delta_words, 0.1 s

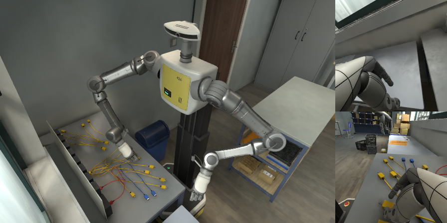R -162 1119 933, 45 86 22, 44 0 -90, 11, tips 16 32 133, 17 70 134, 7 47 80, -11 43 71. L 181 1028 611, -17 98 5, 30 0 95, 18, tips 15 -27 135, 16 -75 136, 7 -47 80, -11 -43 72. Base. Camera 1146, 3 61 79, 100 -4 0

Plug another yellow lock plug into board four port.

R right 4 down 12 away 2 tipaway 0 close 11t501515496i502486496m500500498r500500498 L right 0 close 1t500500500i500500500m500500500r500500500 B500500500
